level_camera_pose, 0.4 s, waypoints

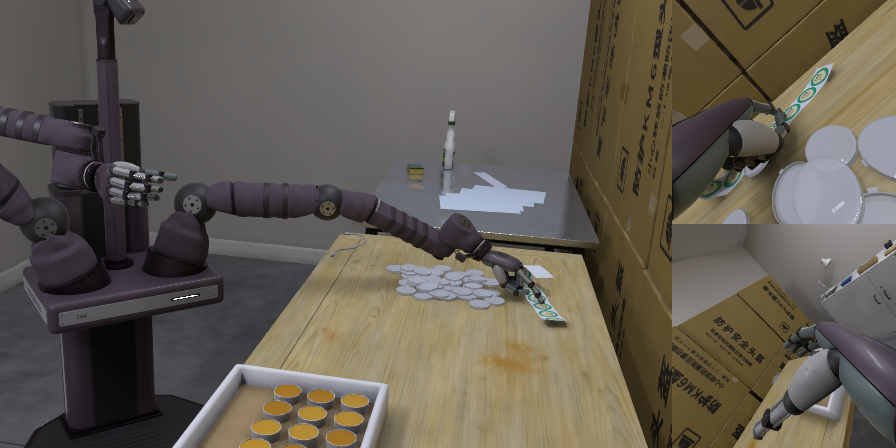R -328 332 1418, 100 9 -2, 0 -14 -99, 114, tips 15 -24 137, 21 109 141, 4 109 141, -13 110 136, -28 111 118. L 510 740 1856, 30 94 -14, -86 33 38, 0, tips 34 -89 105, 29 -119 140, 5 -31 67, -8 -30 61, -21 -30 56. Camera 727, 1 28 96, 100 -4 0
R418583604600509498500486401114t500500500i500500500m500500500r500500500l500500500 L627685714530594486414533538000t500500500i500500500m500500500r500500500l500500500

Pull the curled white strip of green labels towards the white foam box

R418583604600508498500486401114 L627682714529595487414532539000t501500501i500503500l500500501
